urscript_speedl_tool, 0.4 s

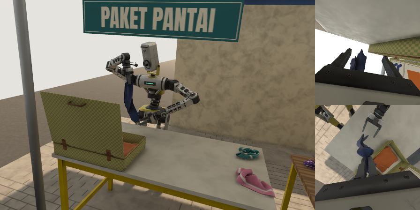R -215 348 1788, 16 99 -5, 64 -14 -76, 7. L -100 686 1790, -89 45 -1, 1 0 -100, 90. Base. Camera 808, 2 28 96, 100 -6 0

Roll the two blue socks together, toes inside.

speedl(in_tool([0.012, 0.011, 0.003, 0.00, 0.00, 0.00]), a=5) # right
rq_move(240) # right
speedl(in_tool([0.000, 0.000, 0.000, 0.00, 0.00, 0.00]), a=5) # left
rq_move(46) # left
set_base([0.000, 0.000, 0.000])
